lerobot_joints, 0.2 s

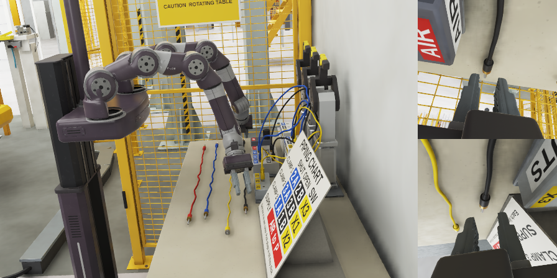R joints -17 70 19 75 -69 46 -24, 499 -212 58, 16 -65 -74, 97 24 -1, 27. L joints 10 78 1 80 -74 38 -35, 504 402 56, 1 61 -80, -100 2 1, 22. Torso joints 875. Base. Camera 521 -1586 702, -8 95 -31, 99 6 -8
{"right_j1.pos": -16.9, "right_j2.pos": 69.7, "right_j3.pos": 18.8, "right_j4.pos": 74.7, "right_j5.pos": -69.4, "right_j6.pos": 45.9, "right_j7.pos": -24.4, "right_grip.pos": 29, "left_j1.pos": 9.9, "left_j2.pos": 78.3, "left_j3.pos": 1.0, "left_j4.pos": 79.9, "left_j5.pos": -73.7, "left_j6.pos": 38.4, "left_j7.pos": -34.7, "left_grip.pos": 23, "t1.pos": 875.3, "forward.pos": 0.0, "left.pos": 0.0, "turn_left.pos": 0.0}

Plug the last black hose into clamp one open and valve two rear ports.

{"right_j1.pos": -15.0, "right_j2.pos": 72.9, "right_j3.pos": 19.3, "right_j4.pos": 71.9, "right_j5.pos": -73.1, "right_j6.pos": 44.7, "right_j7.pos": -23.5, "right_grip.pos": 31, "left_j1.pos": 12.0, "left_j2.pos": 82.6, "left_j3.pos": 0.3, "left_j4.pos": 75.2, "left_j5.pos": -73.2, "left_j6.pos": 38.3, "left_j7.pos": -36.7, "left_grip.pos": 23, "t1.pos": 875.3, "forward.pos": -0.1, "left.pos": 0.1, "turn_left.pos": 0.0}
